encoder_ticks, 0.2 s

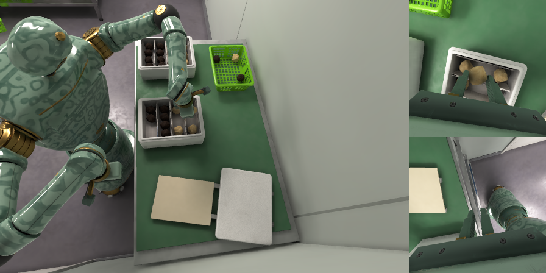R joints 121 51 -82 122 -115 127 88, 427 -206 159, 1 0 -100, -87 -50 -1, 14. L joints 135 25 -113 94 142 -114 129, 548 173 138, 8 30 -95, 50 -84 -22, 40. Torso joints 206. Base. Camera 720 -266 921, -8 41 -91, 92 38 9
3424,2630,1113,3431,736,3491,3051,14,3582,2333,766,3117,3666,748,3517,40,206,0,0,2048

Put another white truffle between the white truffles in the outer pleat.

3424,2630,1113,3431,736,3491,3051,14,3558,2326,763,3129,3635,773,3526,39,206,0,0,2048
